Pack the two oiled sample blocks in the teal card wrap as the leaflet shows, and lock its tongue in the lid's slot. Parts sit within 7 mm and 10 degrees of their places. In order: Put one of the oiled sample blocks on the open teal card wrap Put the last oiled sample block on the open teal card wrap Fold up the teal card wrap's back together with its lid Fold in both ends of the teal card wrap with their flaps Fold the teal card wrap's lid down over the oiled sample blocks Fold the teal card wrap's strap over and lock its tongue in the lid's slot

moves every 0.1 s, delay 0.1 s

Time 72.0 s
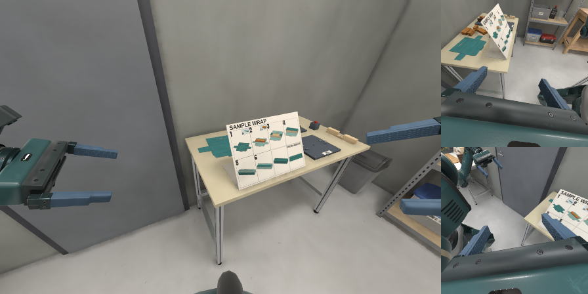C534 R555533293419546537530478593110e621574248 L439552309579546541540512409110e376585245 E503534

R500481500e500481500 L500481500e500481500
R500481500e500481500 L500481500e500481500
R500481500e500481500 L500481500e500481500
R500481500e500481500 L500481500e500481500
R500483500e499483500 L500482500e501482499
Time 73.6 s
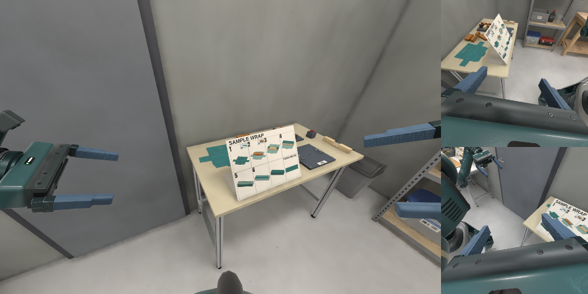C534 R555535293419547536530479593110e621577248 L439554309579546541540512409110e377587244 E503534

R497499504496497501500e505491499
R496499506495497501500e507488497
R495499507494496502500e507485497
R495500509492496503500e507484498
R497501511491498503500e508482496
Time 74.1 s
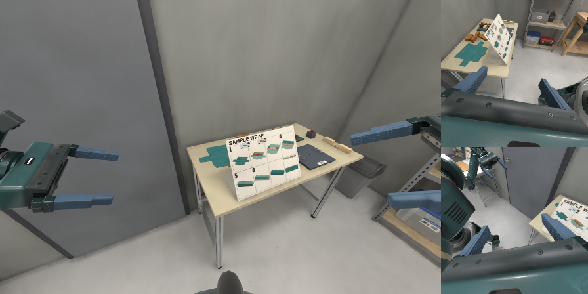C534 R552534297415547525524491597110e624570247 L439554310579546541540512409110e377587244 E503534

R498502514490499503500e508480496
R500503516489500504500e508478494
R502505520488502505500e508476493
R506508524488505505500e508474490
R512510527487508505500e507473489
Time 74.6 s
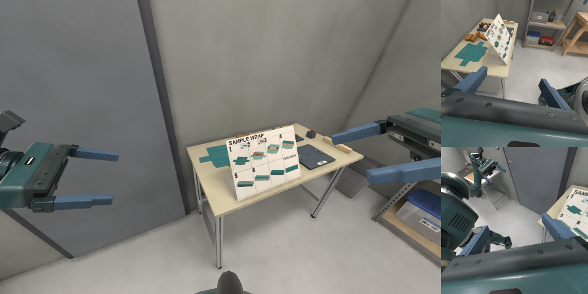C534 R553537307412545518526513596110e629557243 L439554309579546541540512409110e377587244 E503534

R519513530487511506500e506472487
R526517532487515505500e505472485
R535520533488518504500e505472482
R545523532489521504500
R555525529490524503500e502469478
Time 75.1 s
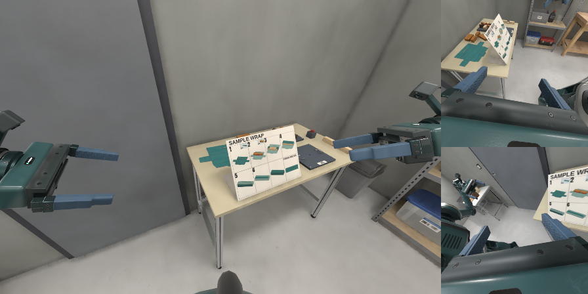C534 R571547324416542534550538578110e631542234 L439554309579546541540512409110e377587244 E503534

R565528524491526502500e499470477
R576527517492528500500e497473475
R584528508493530499500e496478476
R590527497494531498500e494478474
R594525486495531496500e492478473
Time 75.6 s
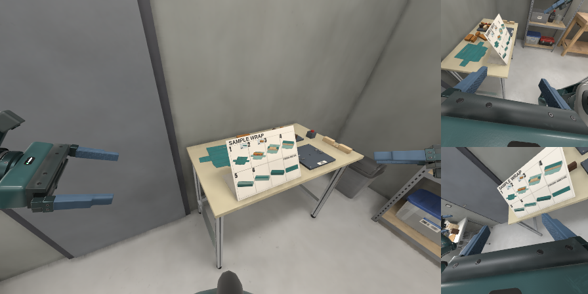C534 R614562330443548567581547535110e629528221 L439554309579546541540512409110e377587244 E503534

R595522475495530495500e491481474
R594518465496530494500
R590516455496529494500
R583512448496527494500
R575509444496525493500
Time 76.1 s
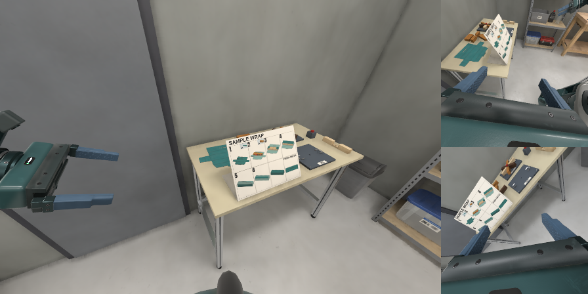C534 R664571308491557582591539483110e624519208 L439554309579546541540512409110e377587244 E503534

R566507441496523493500
R556505442496521494500
R547503446497518495500
R537502452497515496500
R528501460498512496500
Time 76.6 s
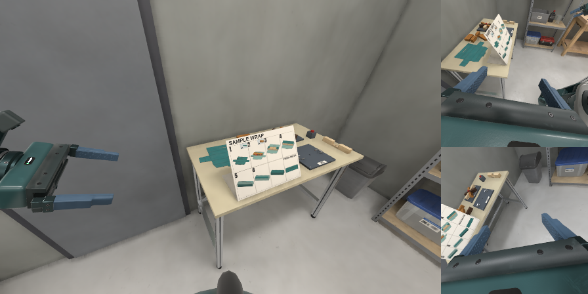C534 R693573277527561575581528448110e619516199 L439554309579546541540512409110e377587244 E503534

R520500469498510497500
R512500479498506498500e496493498
R506501490499503499500
hold
R500500500
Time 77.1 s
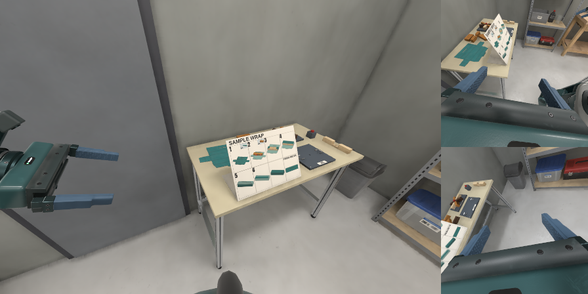C534 R700573267536561570576524440110e617514197 L439554309579546541540512409110e377587244 E503534

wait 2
E493502
E472507
E439514
E407521
E384527
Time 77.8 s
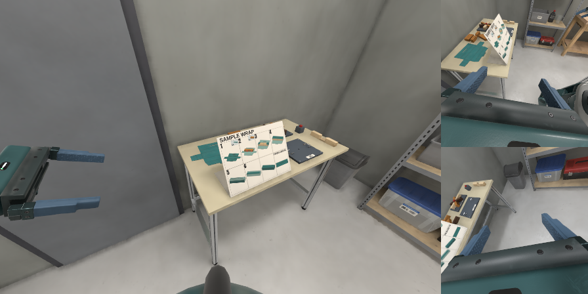C536 R691572298525561575584524452110e621514216 L428553300571546552554512416110e376587226 E494536

E377529
E388526
E415520
hold
hold
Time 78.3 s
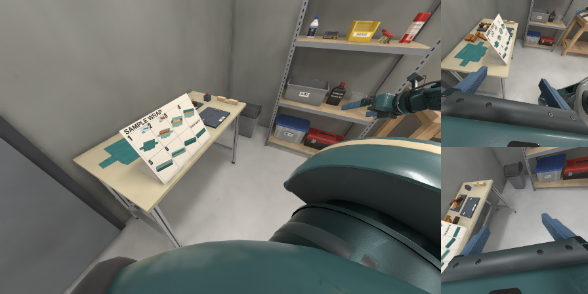C543 R622570396480561577597524506110e608511288 L400550253531546583591512460110e398584163 E461543

hold
hold
hold
hold
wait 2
B503503502
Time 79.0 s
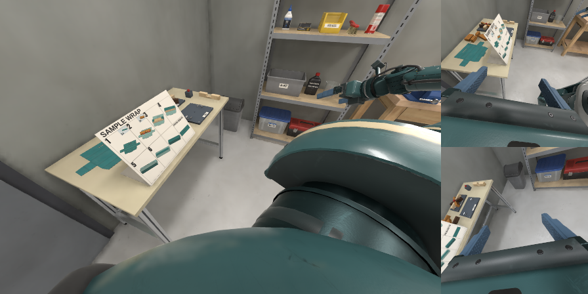C544 R615569401476561576596524511110e605511293 L400550249527546584592512464110e401584158 E458544

B508507506
B513512510
B518516513
B522520516
B526523520
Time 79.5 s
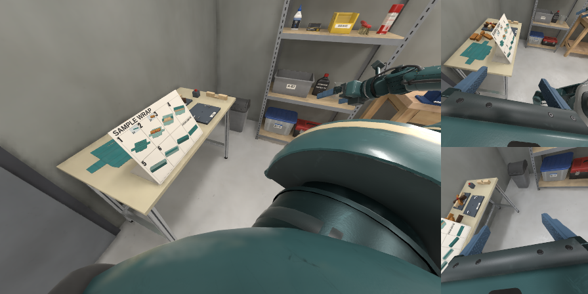C544 R615569401476561576596524511110e605511293 L400550249527546584592512464110e401584158 E458544

B530527523
B533530525
B536533526
B538535528
B539537530
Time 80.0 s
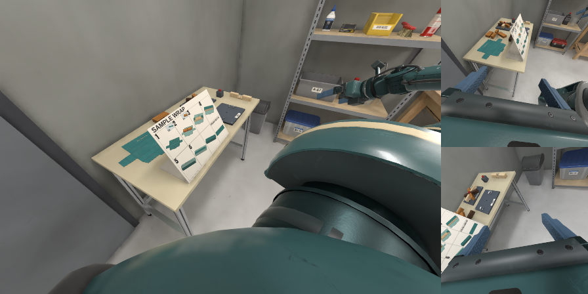C544 R615569401476561576596524511110e605511293 L400550249527546584592512464110e401584158 E458544

B540538531
B541538531
B541538532
B541538531
B540537530
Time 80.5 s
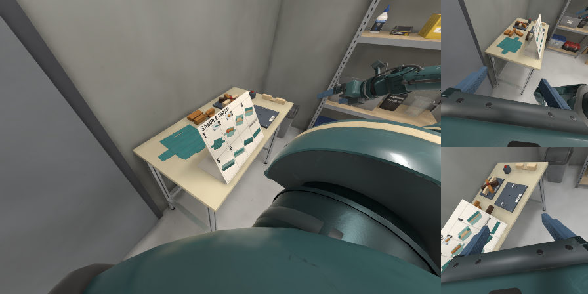C544 R615569401476561575596524511110e605511293 L400550249527546584592512464110e401584158 E458544

B539535529
B536534528
B534531526
B531528523
B527525520
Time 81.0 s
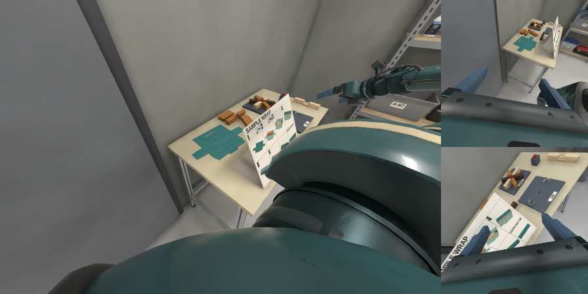C544 R615569401477561576597524511110e606511293 L400550249527546584592512464110e401584159 E458544

B523521517
B519517515
B514513511
B510509507
B505504504
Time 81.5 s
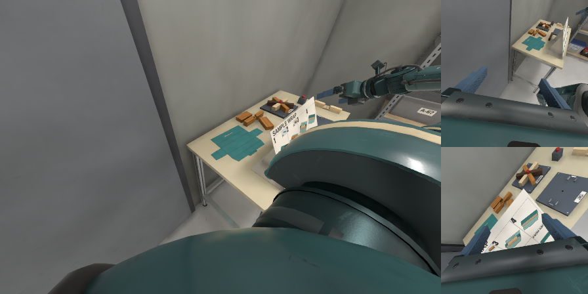C544 R615569401477561576597524510110e606511293 L400550249527546584592512464110e401584158 E458544

B505500501
B513497500
B527494500
B540492500
B550490500
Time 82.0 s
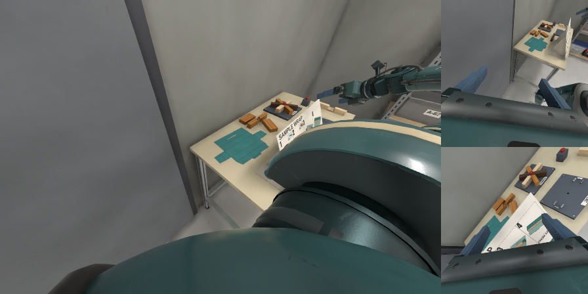C544 R615569401476561576596524511110e605511293 L400550249527546584592512464110e401584159 E458544

B556489500
B559489500
B559489500
B556489500
B549490500
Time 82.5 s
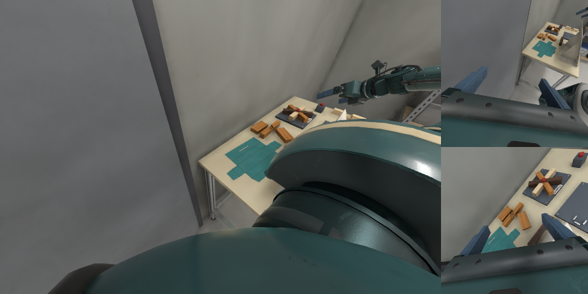C544 R615569401477561575597524511110e606511293 L400550249527546584592512464110e401584158 E458544

B540492500
B529494500
B516496500
hold
hold
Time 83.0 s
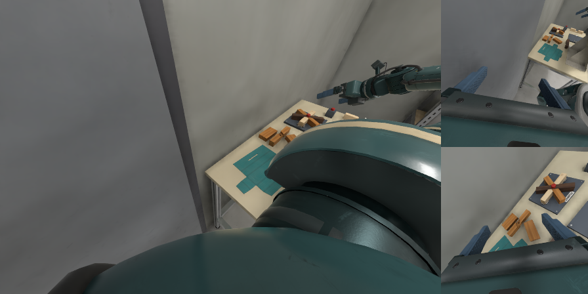C544 R615570401477561575597524511110e606511293 L400550249527546584592512464110e401584158 E458544

hold
hold
hold
hold
R500500500
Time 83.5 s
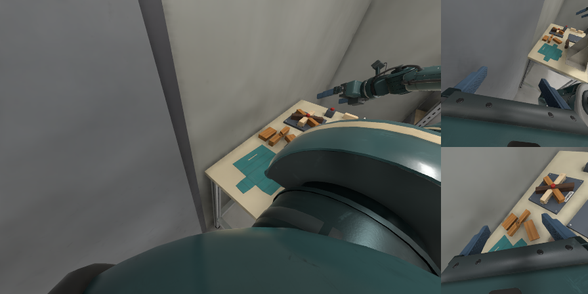C544 R615569401476561576596524511110e605511293 L400550249527546584592512464110e401584158 E458544

hold
hold
hold
hold
B502499500
B504499500
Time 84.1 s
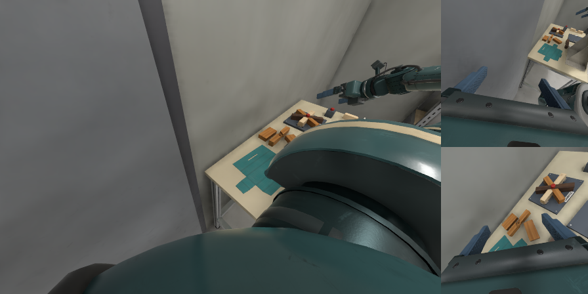C544 R615569401476561576596524511110e605511293 L400550249527546584592512464110e401584159 E458544

hold
hold
B501499500
B502499500
B503499500
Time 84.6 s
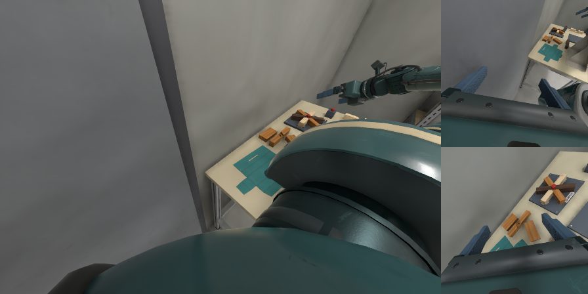C544 R615569401476561576596524511110e605511293 L400550249527546584592512464110e401584159 E458544

B504499500
B505499500
B505499500
B505498500
B504498500
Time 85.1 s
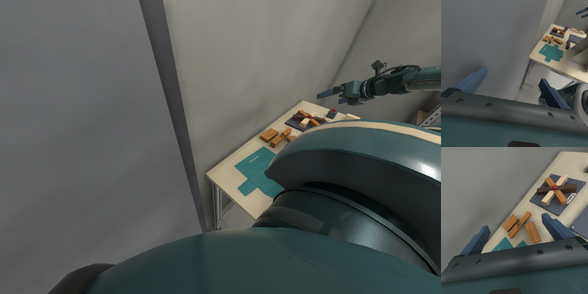C544 R615569401476561576596524511110e606511293 L400550249527546584592512464110e401584158 E458544

B504499500
B504499500
hold
B502499500
hold
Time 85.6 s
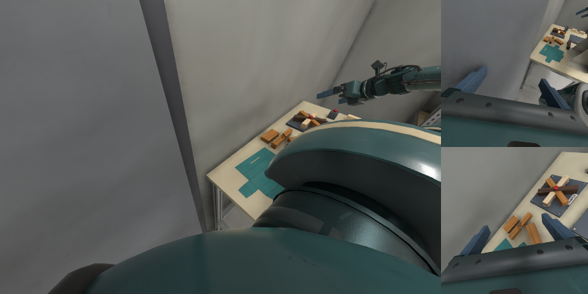C544 R615569401476561576596524511110e605511293 L400550249527546584592512464110e401584159 E458544

hold
hold
hold
L500500500
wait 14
R498523503497501498480
R497545506494501495500
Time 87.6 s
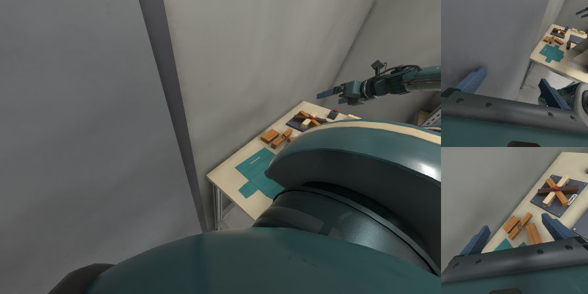C544 R614573402478563575597523510109e605512295 L400550249527546584592512464110e401584159 E458544

R496555508492501494500
R496554507492501494500
R496553505492502494500
R497553505493502494500
R497553505493501494500
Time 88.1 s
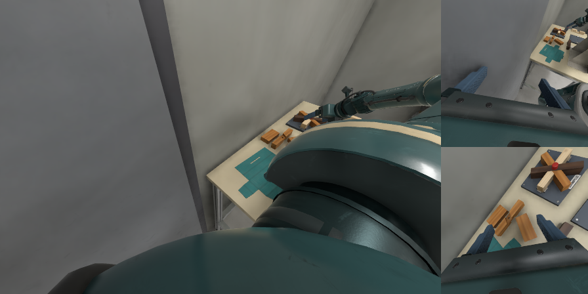C544 R612603406487575565599513505090e602521310 L400550249527546584592512464110e401584159 E458544

R497552505492501494500
R498547503492502494500
R499539502493502494500
R500528501493502494500
R500519500493501494500
